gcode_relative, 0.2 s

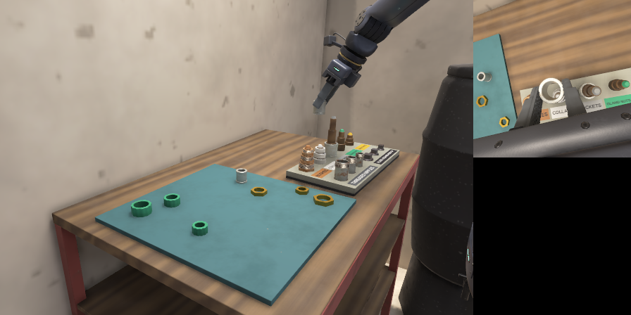R 557 -252 1012, 50 1 -86, 1 -100 -1, 31. Base. Camera 204 628 1168, 55 -77 -32, -81 -59 0

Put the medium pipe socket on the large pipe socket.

G91 G1 X-10.9 Y-40.6 Z5.9 A-0.1 B-0.1 C-2.4 S0.0
